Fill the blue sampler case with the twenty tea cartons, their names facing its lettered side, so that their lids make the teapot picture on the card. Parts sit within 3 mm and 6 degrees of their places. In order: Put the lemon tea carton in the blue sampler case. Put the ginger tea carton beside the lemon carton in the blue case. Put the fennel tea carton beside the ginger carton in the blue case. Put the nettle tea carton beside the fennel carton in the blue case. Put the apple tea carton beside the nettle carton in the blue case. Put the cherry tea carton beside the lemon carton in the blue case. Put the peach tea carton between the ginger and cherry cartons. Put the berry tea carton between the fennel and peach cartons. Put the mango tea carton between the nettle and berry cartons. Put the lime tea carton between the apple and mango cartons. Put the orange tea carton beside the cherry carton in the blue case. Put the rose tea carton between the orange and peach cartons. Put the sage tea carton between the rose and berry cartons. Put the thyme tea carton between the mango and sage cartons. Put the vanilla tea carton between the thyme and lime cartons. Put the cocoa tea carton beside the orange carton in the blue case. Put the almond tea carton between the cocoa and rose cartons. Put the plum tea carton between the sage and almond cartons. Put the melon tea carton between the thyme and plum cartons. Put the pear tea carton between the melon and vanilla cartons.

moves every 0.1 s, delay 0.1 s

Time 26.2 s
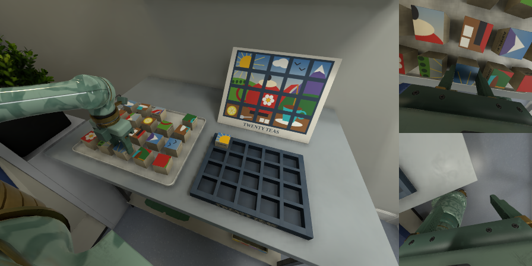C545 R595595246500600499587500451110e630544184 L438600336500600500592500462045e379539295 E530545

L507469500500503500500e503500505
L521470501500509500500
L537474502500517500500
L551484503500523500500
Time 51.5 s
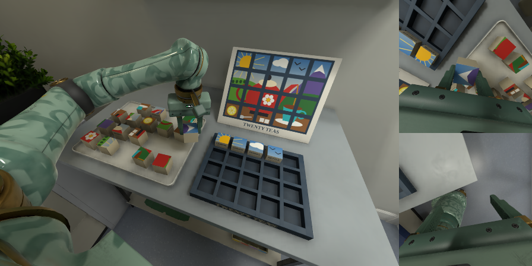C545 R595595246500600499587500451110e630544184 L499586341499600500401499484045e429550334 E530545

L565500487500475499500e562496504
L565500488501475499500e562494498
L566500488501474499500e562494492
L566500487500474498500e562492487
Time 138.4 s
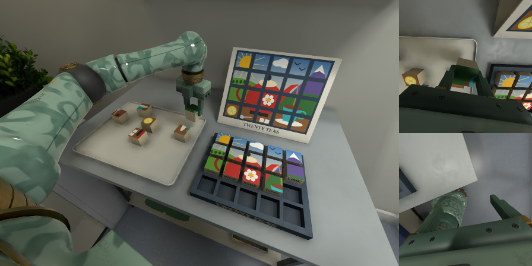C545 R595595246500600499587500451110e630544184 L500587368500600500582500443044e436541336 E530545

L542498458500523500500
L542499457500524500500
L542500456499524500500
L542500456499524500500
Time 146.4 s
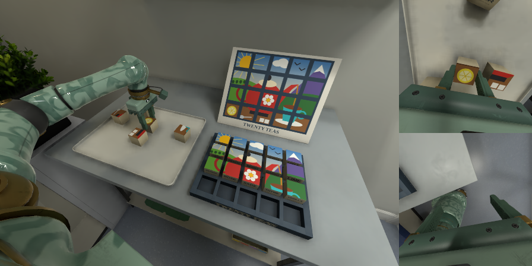C545 R595595246500600499587500451110e630544184 L451604371500600500464500407045e401555319 E530545

L500484500
L502475497500499500500
L505469493500496500500
L514470483500488500500
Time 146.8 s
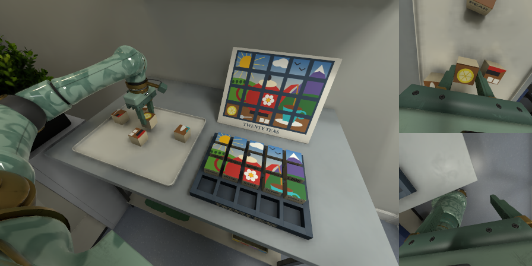C545 R595595246500600499587500451110e630544184 L452595370500600500466500406045e401553319 E530545

L525475472500481500500
L534485462499474500500
L540494454499468500500
L542498451499466500500
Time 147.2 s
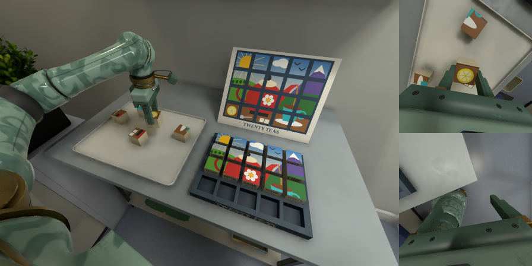C545 R595595246500600499587500451110e630544184 L466587354499600501505501400045e403548322 E530545

L543499450499466499500
L544500450499465499500
L543500450499465499500
L543500450499466499500
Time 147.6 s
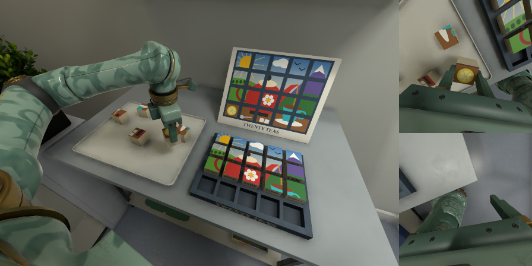C545 R595595246500600499587500451110e630544184 L485586333500600501554501416045e414545329 E530545

L543500450499466499500e546492519
L542500452499467500500e551491517
L539500455499469500500e551489513
L530502465500476499500
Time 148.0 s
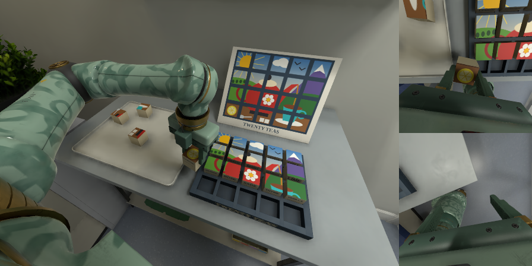C545 R595595246500600499587500451110e630544184 L503586312499600500588501452045e435540336 E530545

L519505477500484499500
L510507488499492499500
L504508495
L501506498
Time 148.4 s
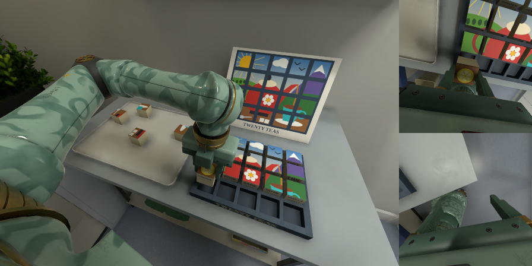C545 R595595246500600499587500451110e630544184 L508589306500600500594500466045e443540337 E530545

L500503500
hold
hold
hold
L500505499
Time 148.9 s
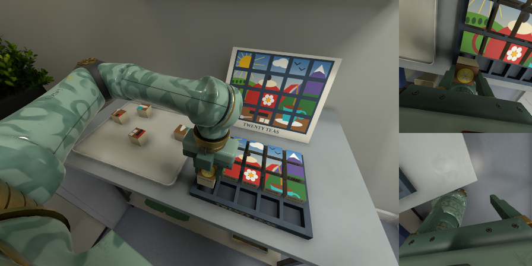C545 R595595246500600499587500451110e630544184 L508590306500600500594500466045e443541337 E530545

L500511499
L500515500
L500515500
L499514500
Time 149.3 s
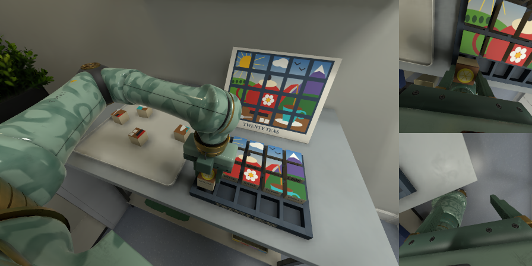C545 R595595246500600499587500451110e630544184 L508596306500600500594500466045e443545337 E530545

L499512500
L499511500
L500510499
L500508499e500510499
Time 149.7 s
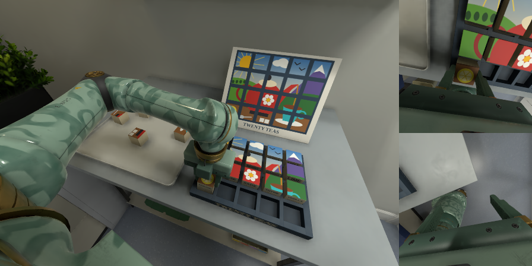C545 R595595246500600499587500451110e630544184 L508601306500600500594500466045e442549336 E530545

L500506500500500500510
L499503500
hold
L500500499
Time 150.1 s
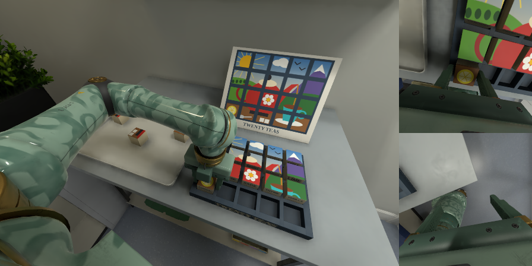C545 R595594246500600499587500451110e630544184 L508603306500600500594500466055e442551336 E530545

hold
hold
hold
L499491500
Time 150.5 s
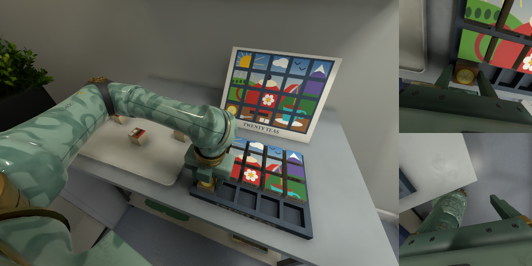C545 R595594246500600499587500451110e630544184 L508603306500600500594500466055e442551336 E530545

L499482500
L498474501500501500500
L495471504500503500507
L484477514500508500500
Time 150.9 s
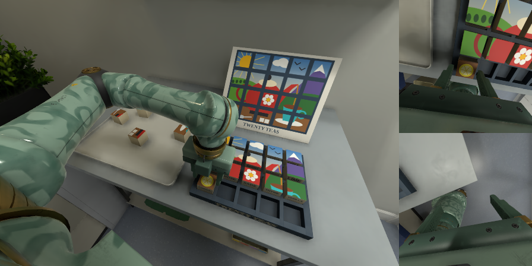C545 R595595246500600499587500451110e630544184 L507593307500600500593500464062e441543337 E530545

L472486524500514500500e461499494
L460494533500520500500e448508488
L452499539500524500500
L450500542500526500500
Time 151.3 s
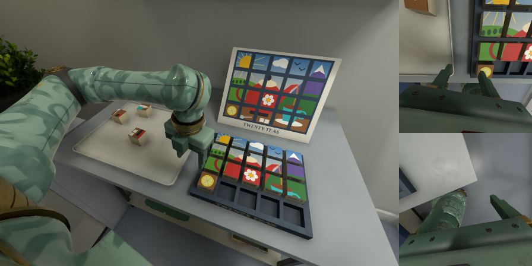C545 R595595246500600499587500451110e630544184 L494590318501600500582499443062e427544334 E530545

L449500543500527501500
L448500543501527501500
L448500543501526501500
L448500544501526501500
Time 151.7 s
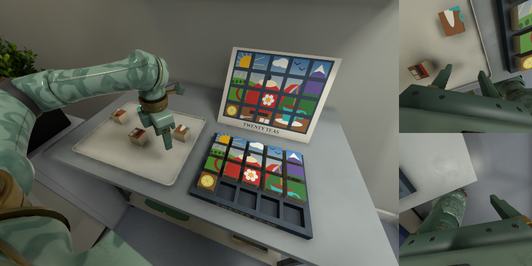C545 R595595246500600499587500451110e630544184 L469589339500600500549499413062e399545320 E530545

L448501544501527500500
L448501544500526500500
L448500544501526501500
L448501544501527501500
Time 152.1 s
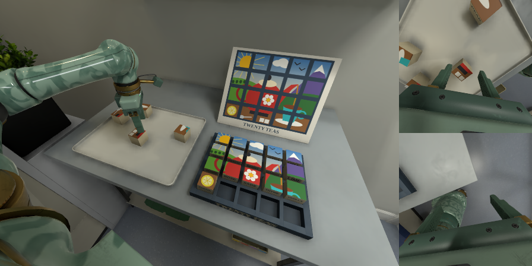C545 R595595246500600499587500451110e630544184 L446590358501600499510499401062e391542312 E530545

L448503543501526500500
L449505542501525500500
L452506540501525501500
L462507533501520501500
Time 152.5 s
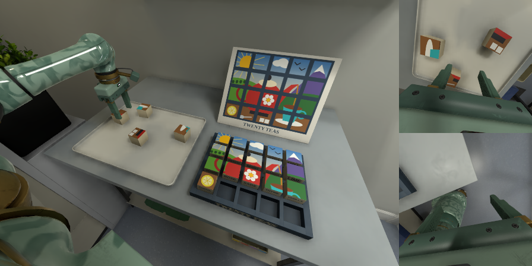C545 R595595246500600499587500451110e630544184 L424591377501600499471499404062e392543312 E530545

L473508523501514501500
L484505513502508501500
L494503505
hold
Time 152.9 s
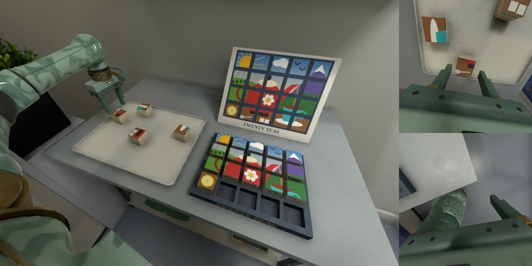C545 R595595246500600499587500451110e630544184 L416594383501600500458500409062e394545314 E530545

hold
hold
L499504500
L500510500500501500500
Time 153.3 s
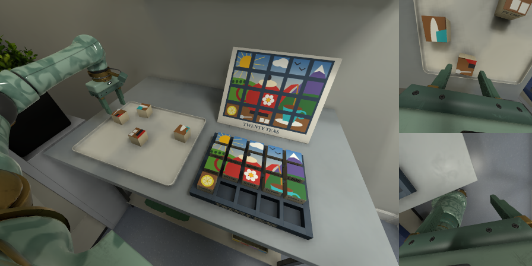C545 R595595246500600499587500451110e630544184 L416594383500600500458500409062e394545314 E530545

L500517500
L500522499
L500518499
L500510500500500500478
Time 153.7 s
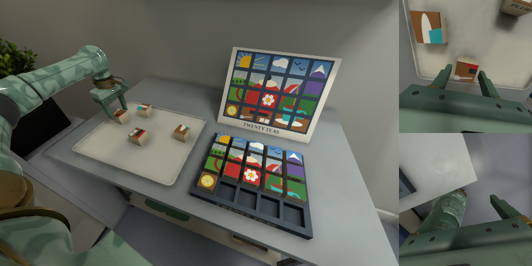C545 R595595246500600499587500451110e630544184 L416602383500600500458500409062e394547314 E530545

hold
hold
hold
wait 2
L500492499
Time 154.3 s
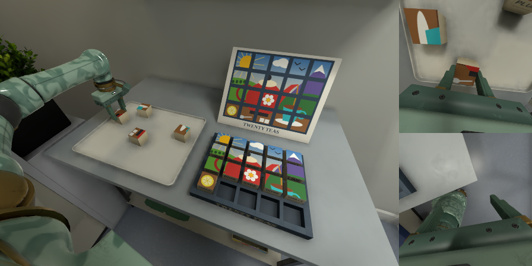C545 R595595246500600499587500451110e630544184 L416604383500600500458500409044e394548314 E530545

L501483499
L503475498500499500500
L506470494500497500500
L517470485500492500500
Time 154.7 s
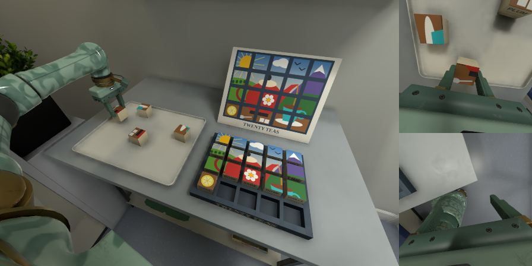C545 R595595246500600499587500451110e630544184 L417595383500600500459500409044e393545314 E530545

L530475476500486500500
L542485467499481500500
L549494461499478500500
L552498459499477499500
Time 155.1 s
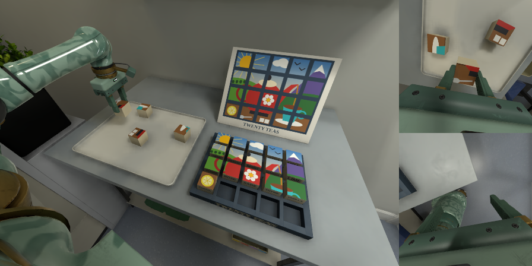C545 R595595246500600499587500451110e630544184 L432587371499600501481501402044e391542312 E530545

L553500458499476499500
L554501457498476499500
L554500457499476499500
L554500457499476499500
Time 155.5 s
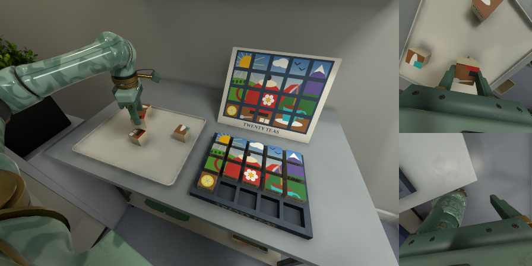C545 R595595246500600499587500451110e630544184 L455586353499600501517501401044e396544316 E530545

L553500457499476499500e527501522
L553500457499476500500
L554500457499476500500
L554500457499476499500
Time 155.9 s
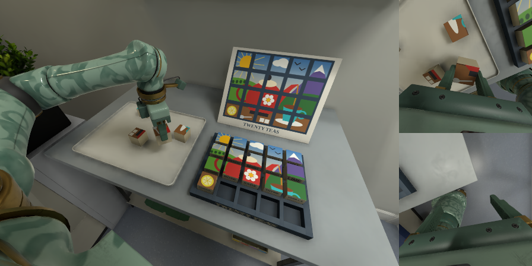C545 R595595246500600499587500451110e630544184 L478586335499600501551501414044e411544327 E530545

L554499457499476499500
L554499457499476499500
L553500457500476499500
L551500459500477499500e565490509
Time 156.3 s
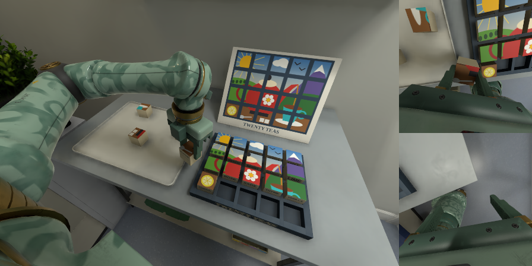C545 R595595246500600499587500451110e630544184 L499586319499600500576501435044e429541335 E530545

L548500462499479499500e561492503
L537503470499484499500e547495499
L524505480500489499500e531499497
L512507489500494499500
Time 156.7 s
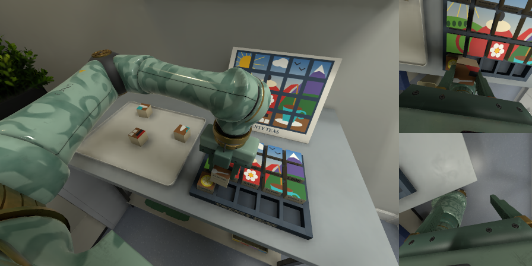C545 R595595246500600499587500451110e630544184 L520587303499600500593501462044e457536337 E530545

L504508495
L501506498
L500503500
hold
